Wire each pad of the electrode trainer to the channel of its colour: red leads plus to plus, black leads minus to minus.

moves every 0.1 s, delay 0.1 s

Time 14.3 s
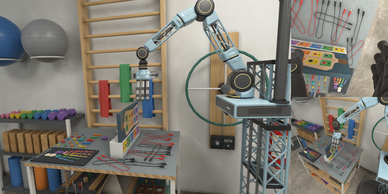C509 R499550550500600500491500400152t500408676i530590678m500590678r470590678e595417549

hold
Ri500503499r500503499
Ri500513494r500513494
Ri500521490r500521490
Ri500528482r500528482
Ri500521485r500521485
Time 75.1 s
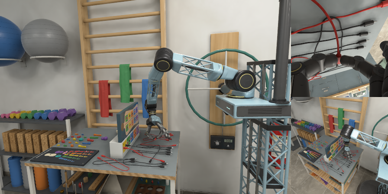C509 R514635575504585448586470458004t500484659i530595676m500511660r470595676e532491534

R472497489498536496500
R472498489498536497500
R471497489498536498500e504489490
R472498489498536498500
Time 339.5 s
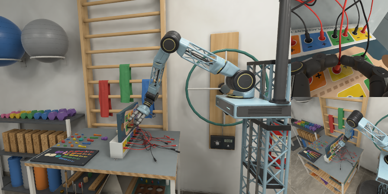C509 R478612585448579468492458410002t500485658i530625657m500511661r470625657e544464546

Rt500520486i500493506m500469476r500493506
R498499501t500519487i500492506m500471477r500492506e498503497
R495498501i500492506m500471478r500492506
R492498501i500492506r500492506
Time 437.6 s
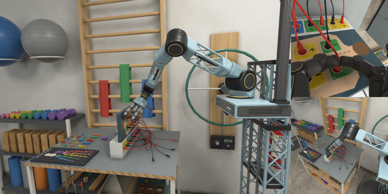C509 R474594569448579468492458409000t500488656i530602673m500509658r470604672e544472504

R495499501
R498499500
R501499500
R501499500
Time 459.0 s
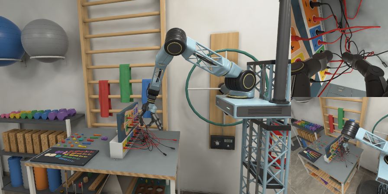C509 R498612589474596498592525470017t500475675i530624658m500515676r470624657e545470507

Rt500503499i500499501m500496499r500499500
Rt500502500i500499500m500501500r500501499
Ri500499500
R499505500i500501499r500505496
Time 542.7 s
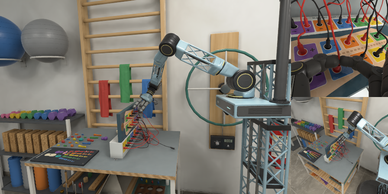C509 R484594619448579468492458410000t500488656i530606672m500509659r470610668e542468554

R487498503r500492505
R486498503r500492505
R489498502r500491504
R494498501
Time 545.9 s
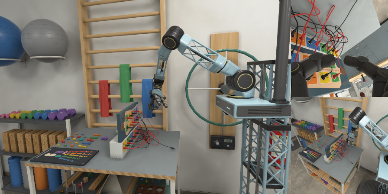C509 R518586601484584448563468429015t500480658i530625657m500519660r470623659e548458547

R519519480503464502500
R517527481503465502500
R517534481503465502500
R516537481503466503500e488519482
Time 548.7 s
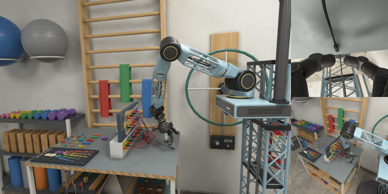C509 R546644570536593500528490596015t500480658i530625657m500519660r470623659e538478517

R500513498501487504500
R500516499501491502500
R500518500
R501517500
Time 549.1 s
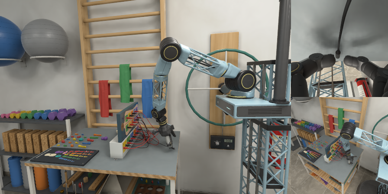C509 R546650570532594506514489598015t500480658i530625657m500519660r470623659e537481516

R501513500
hold
hold
Rt500499501
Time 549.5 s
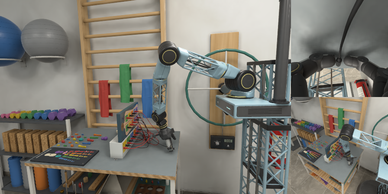C509 R546654570532594506514489598015t500480657i530625657m500519660r470623659e536484518

R500501500
hold
hold
R500500500t500498502
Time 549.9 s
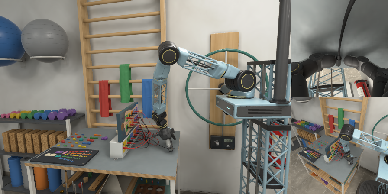C509 R546654570532595506514489598015t500481657i530625657m500519660r470623659e536484518

R500498500t500499502m500499500r500502498
R500497500t500503501m500495500
Rt500505500
Rm500495500
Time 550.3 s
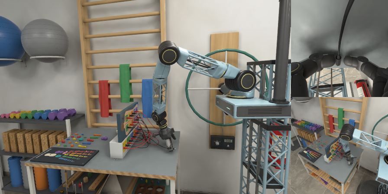C509 R546653570532594506514489598014t500480658i530625657m500517660r470622659e536483517

Rt500504500m500495500
Rt500504500m500495500
Rt500499500m500498500
Rt500500499i500499501m500497498r500502498
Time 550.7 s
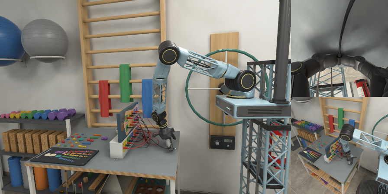C509 R546653570532594506514489598005t500485658i530625657m500512661r470622659e536483517

Rt500501497i500495504m500495496r500498502
R500497500t500502498i500492507m500496497r500494505
R500493500t500504498i500492507m500495498r500493506
R500490500i500492506r500493505
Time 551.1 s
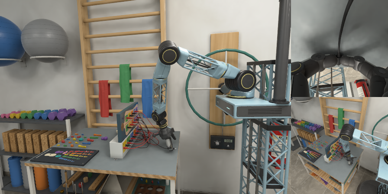C509 R546653570532594506514489598005t500484658i530621661m500511660r470619662e536483517

R501489500i500493505
R500491500r500497502
Ri500494504m500495497r500495503
Ri500494504r500494504
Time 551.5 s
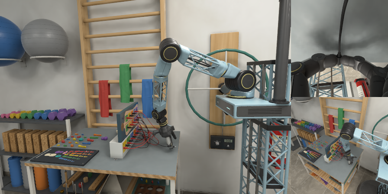C509 R546648570532595506514489598004t500484658i530612667m500512661r470612667e538479516

hold
Ri500496502r500495503
R500502501499500498500
R500507500498501492500i500497501
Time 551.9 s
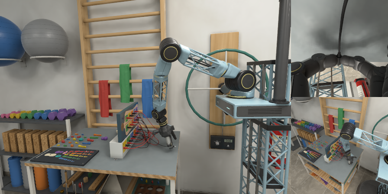C509 R546649570532594506514489598004t500484658i530606671m500512660r470605671e538480516

R500511500498502487500i500496502r500498501
R500511500499502485500
R500508501499501488500t500502499i500498501m500497498
Rt500501500i500501500m500499500r500501500
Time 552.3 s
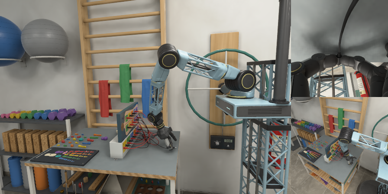C509 R546652570548588503514488598004t500484658i530603672m500512660r470603672e534493511

Rt500499500m500501500
hold
Rt500498500i500498501m500502500
Rt500498500i500499501m500502500
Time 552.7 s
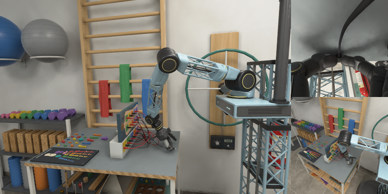C509 R546652570550586504514487598005t500484658i530607670m500512661r470605672e534494510

Rt500495500i500498501m500505500
Rt500496500i500497501
Ri500495502
Rt500499500
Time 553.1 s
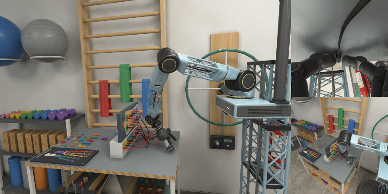C509 R547652570550586504514487598013t500480658i530608670m500516660r470605672e534494510

R500502499498500499500i500495503
R500504499497500497500
R500506499497501496500i500494504
hold
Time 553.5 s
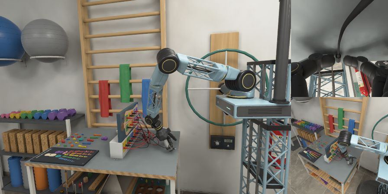C509 R547653570552585504514487598015t500479658i530608669m500518661r470605672e533496510

Ri500492505
Ri500490506
Ri500489507
Ri500488507
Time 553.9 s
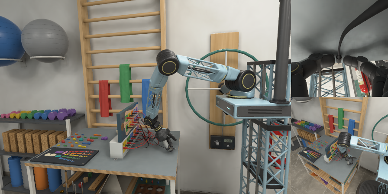C509 R546653570553584504514486598015t500479658i530609669m500518661r470605672e533497508

R499502501i500487507
R497500502495500500500i500488506
R497501502i500487507
R498504500i500487506
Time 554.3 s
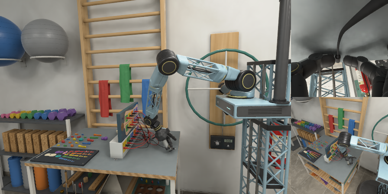C509 R546652570553584504515486598015t500479658i530606671m500518661r470605672e533497509

Ri500488506
hold
hold
R498503499i500487507
R497502498
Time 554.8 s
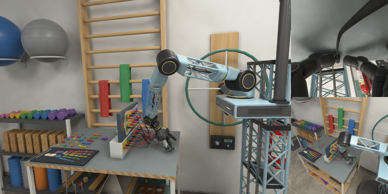C509 R546652570553584504516486598015t500479658i530606671m500518661r470605672e533497509

R497503498i500486507
R498504498t500502500i500514491m500498500r500520485
Rt500505500i500518487m500494500
R499504499t500505500i500517487
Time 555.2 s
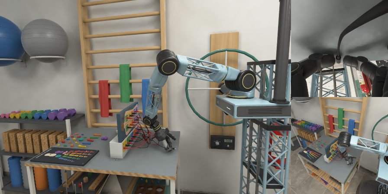C509 R545653570553585503515486598014t500480658i530611668m500517661r470613667e533497509

Rt500505500i500509492m500494500r500507494
Rt500504500m500494499
Rt500500501m500498499
Rt500500499i500504497m500496497r500499500
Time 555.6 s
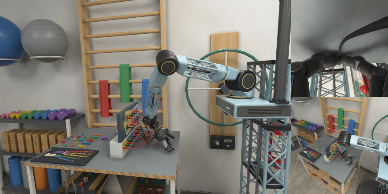C509 R544653570553585501514490598004t500484658i530621661m500512661r470624657e532497512

Rt500501498i500499501m500494496r500495504
Ri500495504r500492507
R500497500t500502499i500493506m500495498r500492506
R500493500i500495504m500496498r500492506
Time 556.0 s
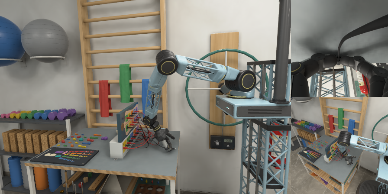C509 R545653570553585501514490598004t500483658i530620661m500511660r470620662e532497512

R500489500r500496503
R500488500r500495503
R500492500i500499500
R500497500r500497502
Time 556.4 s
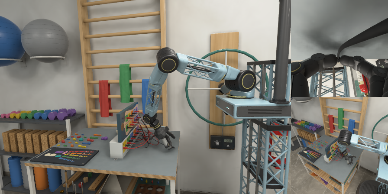C509 R545649570553585501514490598004t500483658i530616665m500511660r470612667e533494511

Ri500498501
Ri500496503
hold
R500503500
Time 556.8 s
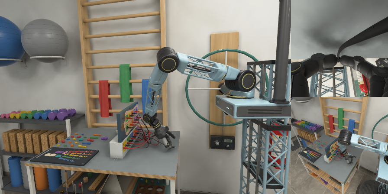C509 R545649570553585501514490598004t500483658i530612667m500511660r470611668e534493511

R500507500
R500510500
R500509500
R500506500t500501499m500498499
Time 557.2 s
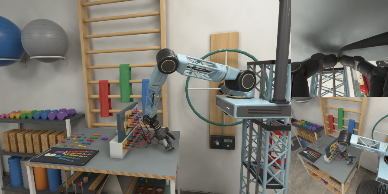C509 R545652570554584501514490598004t500483658i530611668m500511660r470611668e533496512

Rt500501500m500499500
Rt500499500m500501500
hold
Rt500498500m500502500
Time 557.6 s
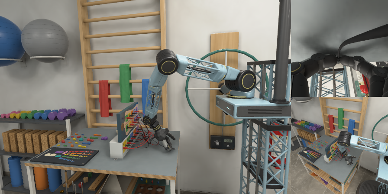C509 R545652570553585502515488598005t500483658i530612667m500511660r470611668e533497511

Rt500498500m500502500
Rt500495500m500505500
Rt500497500
Ri500498501
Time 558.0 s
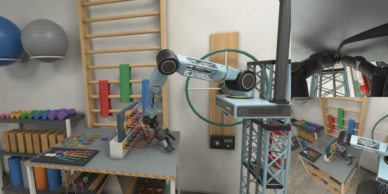C509 R545652570553585502514488598013t500479658i530612667m500515660r470611668e533497511

hold
Ri500498502
Ri500497502
R502501500
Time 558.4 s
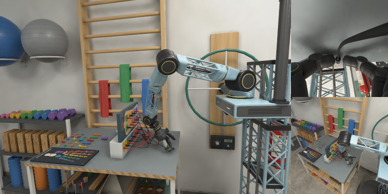C509 R544652570553585502514489598014t500479658i530613667m500517661r470611668e533497511

R506501500
R508502499
R506503499i500496503
R502503499i500495504
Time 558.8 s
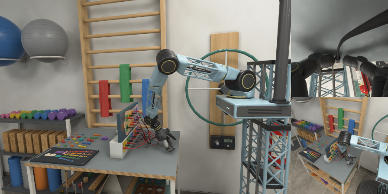C509 R546653569553585502514489598015t500479658i530614666m500517661r470611668e533496511

R501503500i500494504
Ri500493505
Ri500494504
Ri500492505
Ri500493505
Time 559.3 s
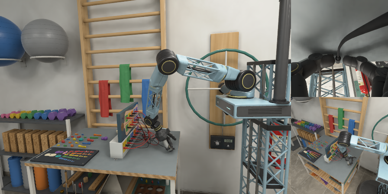C509 R546653569553585503514488598015t500479658i530613666m500517661r470611668e533497510

R503498500i500492505
R504495499t500502500i500509493m500498500r500514489
R504495500t500501500i500511491m500499499
R502498500t500503499i500509492m500496498r500509493
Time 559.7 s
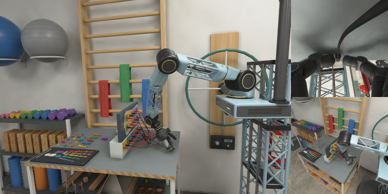C509 R547652569553585502514489598013t500480658i530618663m500516660r470620661e533495511

Rt500503498i500499501m500495497r500494504
Rt500501500i500504497m500499500r500502498
hold
Rt500502500i500502498m500498500r500503498
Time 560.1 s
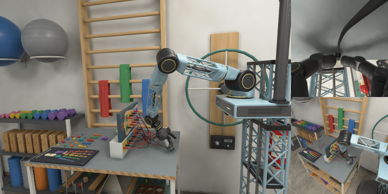C509 R547652569553585501514490598008t500481657i530622660m500513659r470620661e533495511

R500502500t500502501i500502498m500502501r500503497
R500504500i500503497
R500505500m500502501r500502498
R500504500
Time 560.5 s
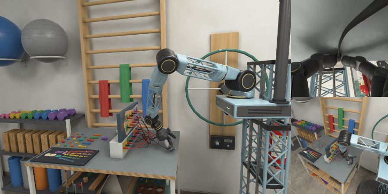C509 R547653569553585501514490598008t500483658i530621660m500514660r470624657e533496512

hold
R500501501i500504496
R500501501t500504500i500503497m500497500
Rt500505500m500495500
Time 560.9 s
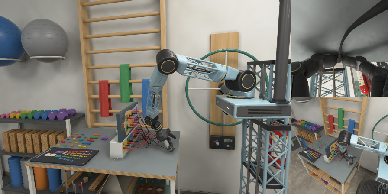C509 R547653569553585501514490598008t500483658i530622660m500514660r470625656e533496512

hold
Rt500500499m500498498r500499501
Rt500501498i500500499m500495496r500496504
Ri500496503r500493506
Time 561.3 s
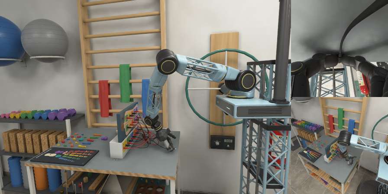C509 R547653569553585501514490598005t500485658i530621660m500513661r470624657e533496512

R501499500t500503498i500494505r500493506
R501495500i500494505m500495498r500492506
R500491499i500494504r500492506
R500489500i500495503r500492506
